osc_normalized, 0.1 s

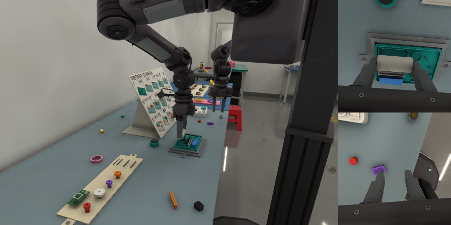R 295 -243 79, 0 0 -100, -80 -60 0, 34. L 291 99 67, 0 0 -100, 34 -94 0, 56. Base. Camera -124 741 391, 57 -76 -31, -80 -61 3

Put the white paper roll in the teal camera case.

[0.018, -0.114, -0.002, 0.000, 0.003, -0.103, 0.39, 0.000, 0.000, 0.000, 0.000, 0.000, 0.000, 0.04, 0.000, 0.000, 0.000]
